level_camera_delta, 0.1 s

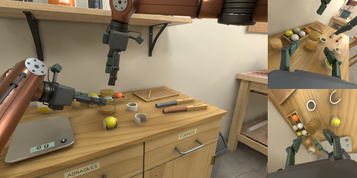R -97 125 598, -24 94 24, 26 30 -92, 90. L -165 217 565, 53 40 75, 81 0 -58, 102. Camera 303, 0 29 96, 100 0 0

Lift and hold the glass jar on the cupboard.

R500500500 L509506512
